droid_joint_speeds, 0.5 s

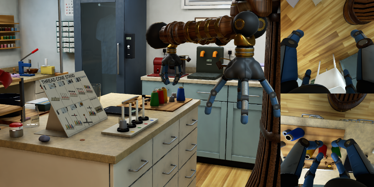R joints 80 79 -94 129 79 -93 11, 502 -381 1027, 0 1 -100, 80 61 1, 47, tips 0 -33 179, 33 0 179, 0 33 179, -33 0 179. L joints 27 84 86 119 -87 -96 -55, 149 747 1098, 0 0 -100, 0 -100 0, 195, tips 0 110 179, 110 0 179, 0 -110 179, -110 0 179. Torso joints 404. Base. Camera 248 2052 1376, 18 -97 -17, -98 -18 0

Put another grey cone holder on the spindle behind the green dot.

[0.51, 0.07, 0.00, -0.21, 0.06, 0.07, -0.74, 0.76, 0.000, 0.000, 0.000, 0.000, 0.000, 0.000, 0.000, 0.000, 0.000, 0.000, 0.000, 0.000, 0.00, 0.00, 0.00, 0.00, 0.00, 0.00, 0.00, 0.00, 0.000, 0.000, 0.000, 0.000, 0.000, 0.000, 0.000, 0.000, 0.000, 0.000, 0.000, 0.000, -0.001, 0.000, 0.000, 0.000]
